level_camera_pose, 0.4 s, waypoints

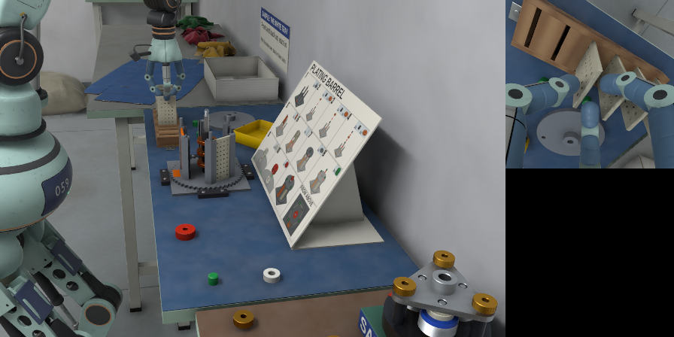R -218 442 1400, 0 100 0, -21 0 98, 22, tips 0 -19 146, 17 10 147, -16 10 146. Base. Camera 556, 1 43 90, 100 -3 0
R445611600500600500479500598022t500500500i500500500m500500500 B500500500

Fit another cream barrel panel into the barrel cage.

R445613600500600501478499597023 B500499500
